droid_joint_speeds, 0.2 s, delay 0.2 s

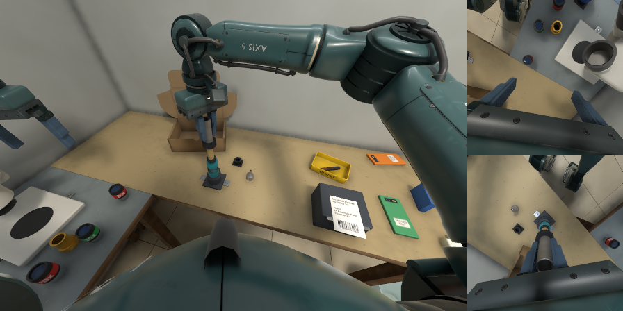R joints 106 5 -92 78 -74 93 -146, 451 50 221, -1 1 -100, -64 77 1, 22. L joints -21 116 24 98 114 -88 18, 408 431 243, 0 0 -100, 0 100 0, 110. Torso joints 311. Base. Head -3 46. Camera 110 -4 481, 70 -3 -72, -5 -100 0

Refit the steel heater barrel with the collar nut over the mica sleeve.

[-0.02, 0.00, -0.01, 0.01, -0.01, -0.02, 0.01, 1.00, 0.00, 0.00, 0.00, 0.00, 0.00, 0.00, 0.00, 0.00, 0.000, 0.000, 0.000, 0.00, 0.00, 0.00]
